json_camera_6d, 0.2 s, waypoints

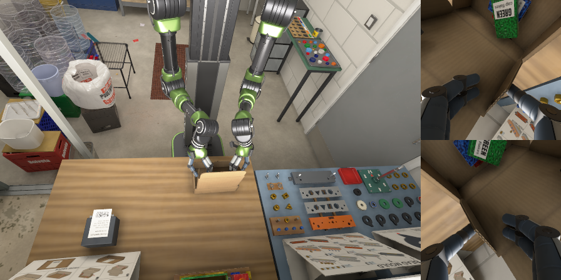R -39 157 936, 17 93 33, 90 -1 -43, 37, tips 0 -29 146, 12 25 147, -12 25 147. L 129 152 963, -23 93 27, 72 -2 69, 37, tips 0 30 146, 12 -25 147, -12 -24 147. Base. Camera 1853, 12 -55 -82
{"right": {"position": [-0.039, 0.157, 0.936], "rotation": [0.394, -0.376, 0.838, 0.903, -0.012, -0.430], "gripper": 0.037, "thumb": [0.000, -0.029, 0.146], "index": [0.012, 0.025, 0.147], "middle": [-0.012, 0.025, 0.147]}, "left": {"position": [0.129, 0.152, 0.963], "rotation": [-0.652, -0.359, 0.667, 0.721, -0.021, 0.693], "gripper": 0.037, "thumb": [0.000, 0.030, 0.146], "index": [0.012, -0.025, 0.147], "middle": [-0.012, -0.024, 0.147]}, "base": [0.000, 0.000, 0.000]}

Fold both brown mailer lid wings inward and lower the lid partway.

{"right": {"position": [-0.039, 0.156, 0.937], "rotation": [0.343, -0.412, 0.844, 0.915, -0.059, -0.400], "gripper": 0.032, "thumb": [0.000, -0.028, 0.146], "index": [0.012, 0.020, 0.147], "middle": [-0.012, 0.020, 0.147]}, "left": {"position": [0.130, 0.151, 0.964], "rotation": [-0.611, -0.387, 0.691, 0.744, 0.020, 0.668], "gripper": 0.032, "thumb": [0.000, 0.028, 0.146], "index": [0.012, -0.020, 0.147], "middle": [-0.012, -0.018, 0.147]}, "base": [0.000, 0.000, 0.000]}
